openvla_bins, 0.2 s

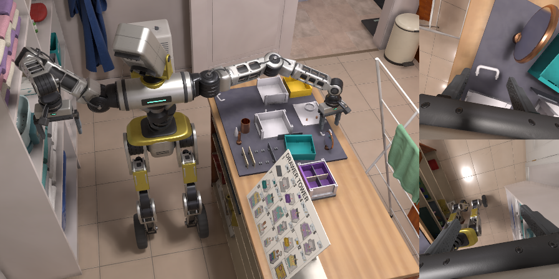R -498 -24 1525, 1 69 73, -98 15 -13, 110. L 548 -69 2080, 4 75 65, -94 25 -23, 68. Base. Camera 1547, -1 -69 -73

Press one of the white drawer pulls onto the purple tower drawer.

128 128 128 128 128 128 255 128 131 131 128 128 128 160 128 128 128
